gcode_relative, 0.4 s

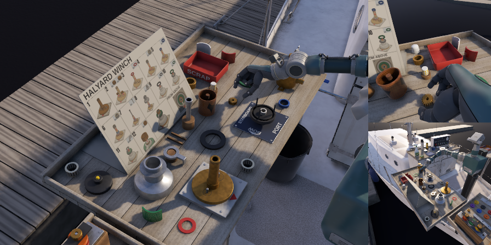R 590 -346 71, 28 61 -74, 91 -41 0, 27, tips 15 17 124, 16 75 125, 6 44 73, -10 40 65, -21 39 59. Base. Camera 44 729 1094, 42 -57 -71, -80 -61 1

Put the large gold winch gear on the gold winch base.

G91 G1 X14.9 Y-2.0 Z-33.0 A0.0 B0.0 C0.0 S32.1
M100 (thumb) -0.1 2.0 -0.1
M100 (middle) 0.0 1.0 0.6
M100 (little) -1.0 0.0 0.0
